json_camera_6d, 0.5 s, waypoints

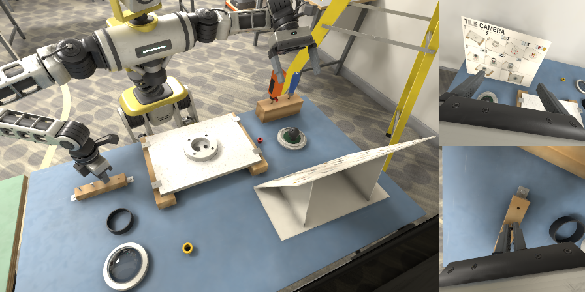R -380 107 753, -1 64 77, 83 44 -36, 8. L 226 -203 645, 28 96 4, -93 29 -24, 110. Base. Camera 705, 1 -64 -77
{"right": {"position": [-0.380, 0.107, 0.753], "rotation": [0.564, -0.631, 0.532, 0.826, 0.437, -0.356], "gripper": 0.008}, "left": {"position": [0.226, -0.203, 0.645], "rotation": [0.246, -0.031, -0.969, -0.927, 0.285, -0.244], "gripper": 0.110}, "base": [0.000, 0.000, 0.000]}

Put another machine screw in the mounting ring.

{"right": {"position": [-0.379, 0.088, 0.731], "rotation": [0.564, -0.631, 0.532, 0.826, 0.437, -0.356], "gripper": 0.000}, "left": {"position": [0.226, -0.203, 0.645], "rotation": [0.246, -0.031, -0.969, -0.927, 0.285, -0.245], "gripper": 0.110}, "base": [0.000, 0.000, 0.000]}
